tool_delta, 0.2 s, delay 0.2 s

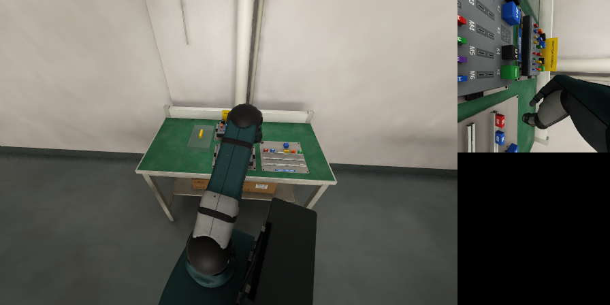R 196 706 785, 61 75 25, -39 1 92, 10, tips 15 29 125, 15 65 126, 6 43 74. Base. Head -68 46. Camera 1618, 0 72 69, 100 0 0

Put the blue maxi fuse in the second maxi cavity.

R500500501500500500499t500500500i500500500m500500499 B610489381 E501500
